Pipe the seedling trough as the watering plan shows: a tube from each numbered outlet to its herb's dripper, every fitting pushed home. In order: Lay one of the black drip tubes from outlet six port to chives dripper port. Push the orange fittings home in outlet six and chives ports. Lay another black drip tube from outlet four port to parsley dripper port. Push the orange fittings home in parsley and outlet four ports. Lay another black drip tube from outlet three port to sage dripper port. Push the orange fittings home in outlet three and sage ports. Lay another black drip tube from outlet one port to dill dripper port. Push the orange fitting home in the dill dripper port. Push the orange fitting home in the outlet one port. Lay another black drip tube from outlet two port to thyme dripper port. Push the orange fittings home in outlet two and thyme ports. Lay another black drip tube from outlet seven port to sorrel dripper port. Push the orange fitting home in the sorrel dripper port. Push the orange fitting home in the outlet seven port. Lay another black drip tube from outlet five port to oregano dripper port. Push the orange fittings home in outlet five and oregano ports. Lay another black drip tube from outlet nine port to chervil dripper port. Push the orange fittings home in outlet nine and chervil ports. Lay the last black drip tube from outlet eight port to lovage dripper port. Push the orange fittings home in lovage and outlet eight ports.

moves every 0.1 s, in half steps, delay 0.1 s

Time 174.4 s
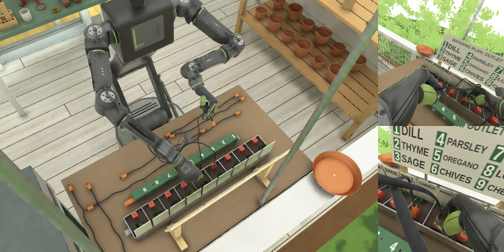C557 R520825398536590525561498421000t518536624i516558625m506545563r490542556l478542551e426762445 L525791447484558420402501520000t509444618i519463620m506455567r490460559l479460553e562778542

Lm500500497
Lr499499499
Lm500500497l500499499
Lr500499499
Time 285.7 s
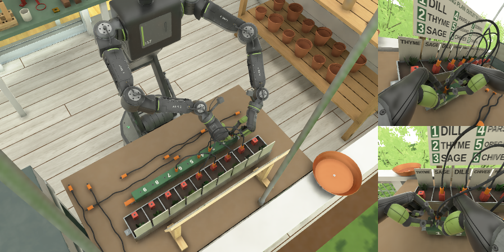C557 R558834451558579520533500406000t516537624i516558625m507545563r490544555l478542550e448775459 L563832453423557472466500594000t515462624i516442626m506456574r490460566l479461559e576767551

hold
R501510508 L492502501i501502499
R501512508 Li501503499
R501512508 L490502502
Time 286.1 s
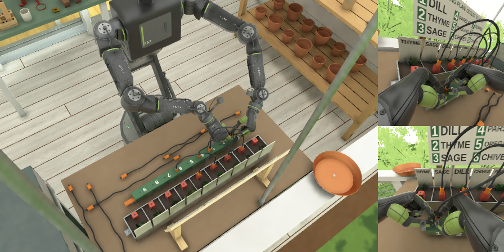C557 R558834451558579520533500406000t517536624i516558625m507545563r490544555l478542550e448775459 L563832453423557472466500594000t515462624i516442626m506456574r490460566l479461559e576767551

hold
Rt503528487i505473487 Li501504499
Li501505499
Rt502521491i504479491 L492498501t500507500i500498499
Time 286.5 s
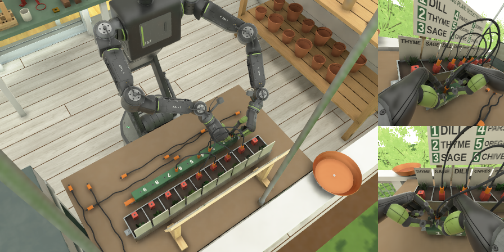C557 R558834451558579520533499406000t517536624i516558625m507545563r490544555l478542550e448775459 L563832453423557472466500594000t515462624i516442626m506456574r490460566l479461559e576767551

R499502504t501507498i501493498e506496501 L496498503t500511500i499491499
R496498501500500500500t500499500i499501500e504494499 L501498506i499489499
R496498499t501497500i500503500 L509496506t500506500i499490500
Rt500495500i499504500 L514492512500498500500i500496500
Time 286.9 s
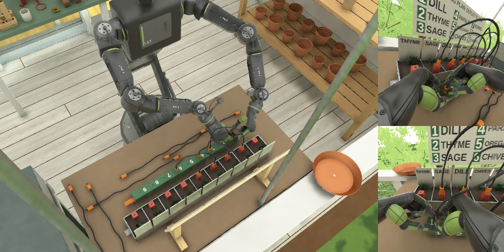C557 R558834451558579520533499406003t516535624i516560626m507545563r490544555l478542550e448774459 L564832453422557473467500594012t515472624i515434625m506456574r490460566l479461559e576767552

R498496502496500511500t499492500i499507499m500499505r500498504l500498504 L518482531502492498500i500500501
R500494502492500522500m500499504l500499503 L522472551503484495500
R505490503491500526500t499496500i500503500m499499508r500498507l501498506 L523466561505482493500i500501500
R503494504493500526500t499499500r500499504l500499503 L521466561505482493500
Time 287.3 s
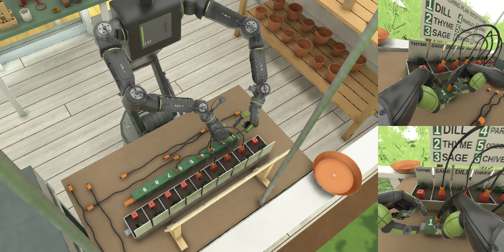C557 R558834451551584518533499406012t516528624i515566625m507544566r490542559l478541553e451771459 L568829459425559469461499592015t515473624i515432626m506456574r490460566l479461559e581762560

R500496502495500517500m500501504r500500504 L521466557505480495500
Rm500500502r500500502l500500502 L518470554505482495500
Rm500500502r500500502 L510480533503490495500
Rm500500502r500500502
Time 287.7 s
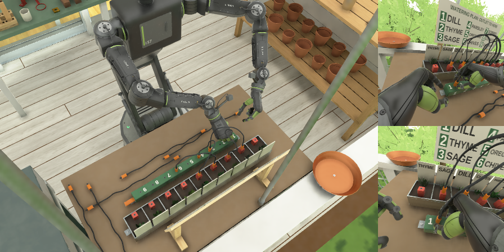C557 R559834451540591514533500406014t515527624i515566625m506544571r490541564l478539557e457768461 L574823472433563460447498585014t515474624i515433625m506456574r490460566l479461559e586753576

R496498499m500500502l501500502
Rr500499501
Rr500499501
hold
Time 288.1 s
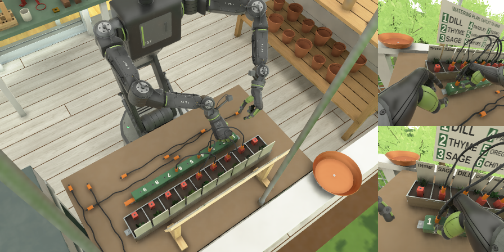C557 R558834451540591514533500406013t515527624i515566625m506543574r490541566l479539559e456768461 L574822473434564460446498584014t515474624i515433625m506456574r490460566l479461559e586752577

hold
R500498498511500504500
R503500495521500506500e516490507
R501498496517500505500
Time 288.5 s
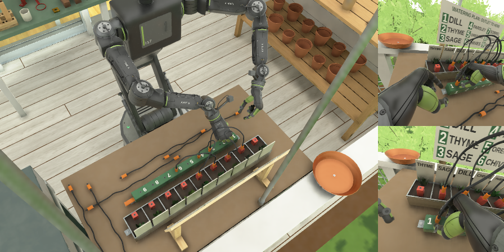C557 R559835450538590521533509406013t515527624i515566625m506543574r490540566l479539559e458767462 L574822473434564460447498584014t515474624i515433625m506456574r490460566l479461559e586752577

hold
hold
hold
hold
hold
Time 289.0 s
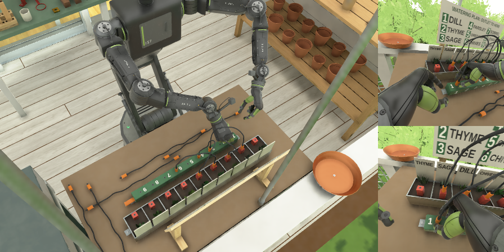C557 R559834450537590524533511406013t515527624i515566625m506543574r490540566l479539559e458766462 L574822473434564460447498584014t515474624i515433625m506456574r490460566l479461559e586752577

hold
R497498505494500499500t500504500i500495500
R495498507491500496500
R495498505493500497500i500495500
Rt500503500i501495500
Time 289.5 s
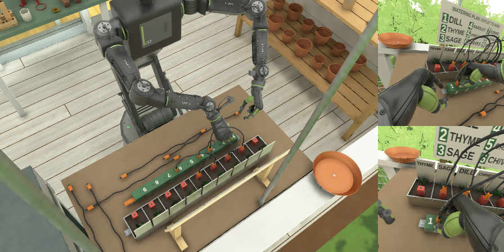C557 R559834451538590520533507406007t515530624i515562626m506543574r490540566l479539559e458767462 L574822473434564460447498584014t515474624i515433625m506456574r490460566l479461559e586752577

Rt500503500i501495500
Ri501494500
Rt500503501i499500500
Rt500506498i501492497
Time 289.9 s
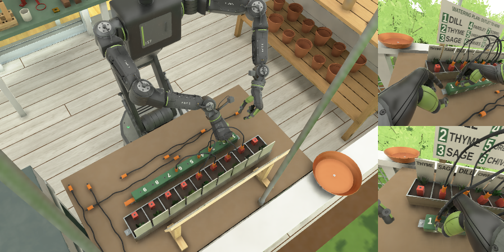C557 R559834451538590519533506406004t515532624i516559626m506543574r490540566l479539559e458767462 L574822473434564460447498584014t515474624i515433625m506456574r490460566l479461559e586752577

Rt502522492i504477490m500500498r500500498l500500498
R498502500t504534483i507464480m500500497r500500497
R498502500t505537480i508462476m500500497l501500497
R496504503t505538480i508462477m500500497r500500497
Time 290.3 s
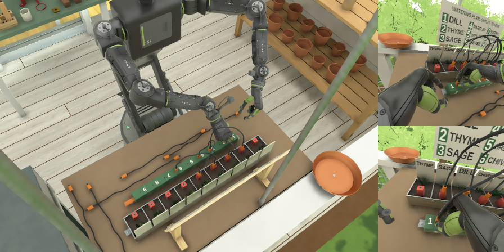C557 R559835451538590520533506406000t515535624i516556625m506544571r490540564l479540557e458767462 L574822473434564460447498584014t515474624i515433625m506456574r490460566l479461559e586752577

R495508505493500497500m500500497r500500497l501500498
R495510507489500496500i508462476m500500497r500500497l500500498
R497510505491500498500t505536481i508461476m500500497r500500497l500500498
L498498500
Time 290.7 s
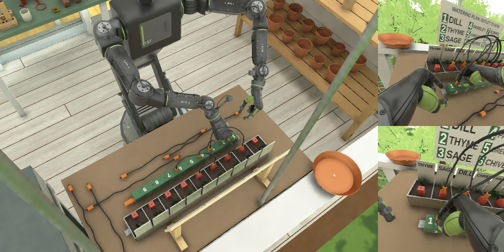C557 R559835451540590515533501406000t515536623i516557625m506544568r490540561l479540555e457768462 L574822473434564460447498584014t515474624i515433625m506456574r490460566l479461559e586752577

R496508503m500500497r500501497l500501498
hold
Rm500500497l500501498
R494514503
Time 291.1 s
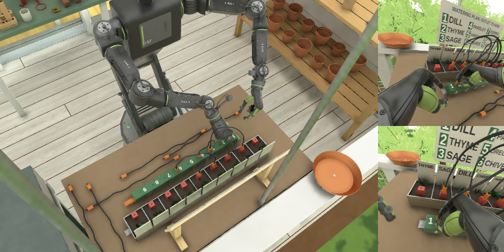C557 R559835451541590514533500406000t515536623i516557625m507544565r490541558l479541552e457768462 L574822473434564460447498584014t515474624i515433625m506456574r490460566l479461559e586752577

R492526503m500501498r499501499
R492532503l500501499
R492530503
Rr500501499
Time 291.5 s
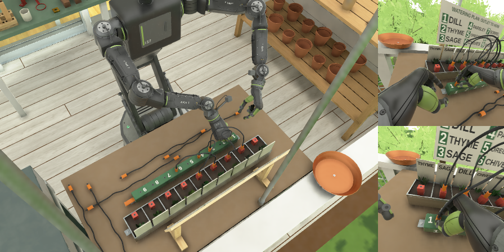C557 R559836451541590514533499406000t516536623i516557625m507545563r490541557l478542551e457769462 L574822473434564460447498584014t515474624i515433625m506456574r490460566l479461559e586752577

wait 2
R494510501500500502500t502521491i504476489 Lt500498500i500502500
R496502499500500500500t500502499i500498499 Lt501490498i501509498m500500498r500500498l500500499
R496500501t500498500i500502500 Lt500496499i500503499m500501500r500499500l501500500
Rt500497500i499504500 Lt501489497i501510497m500500498r500499498l500500498
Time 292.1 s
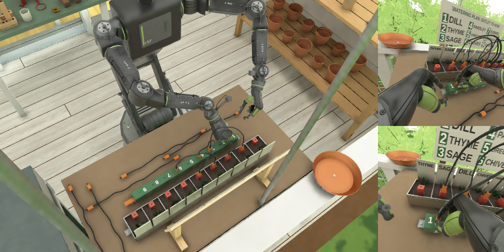C557 R559836451541590514533499406002t516534623i517557625m507545563r490542556l478542551e457769462 L574822473434564460447498584010t515471624i516435625m506456574r490460566l479461559e586752577

Rt500494500i499508500m500500502r500499502l500499501 Lt499505501i499496501m500500501r500500501l500500501
R494498499t499493501i499508500m500498504r500499504l500498504
R485492497t499496501i499505500m500499507l500499503
R479488494m500500504r500499506l501499505e486488488 Lt500503501
